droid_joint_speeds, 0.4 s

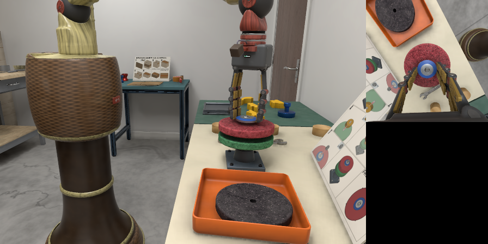R joints 22 58 18 43 0 60 -90, 776 -295 149, -1 0 -100, -93 37 1, 56. Torso joints 383. Camera 800 -1010 324, -27 92 -28, 96 28 0

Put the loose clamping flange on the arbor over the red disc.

[0.00, 0.02, 0.00, -0.01, 0.00, -0.02, 0.00, 0.64, 0.000]
